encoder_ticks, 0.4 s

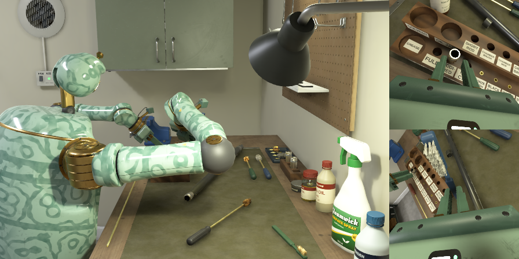R joints 108 39 -74 123 -131 80 -139, 518 -34 1070, 53 52 -67, 50 -83 -25, 12. L joints 112 77 -96 128 -135 65 -152, 548 296 980, 70 -18 -69, -26 -97 0, 33. Torso joints 227. Base. Camera -162 -1233 1397, 48 85 -20, 87 -50 -1
3275,2494,1207,3444,557,2960,463,12,3321,2926,961,3506,507,2785,319,33,227,0,0,2048

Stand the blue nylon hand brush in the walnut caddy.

3311,2343,1124,3389,465,2927,391,0,3321,2924,961,3505,507,2786,319,33,227,0,0,2048
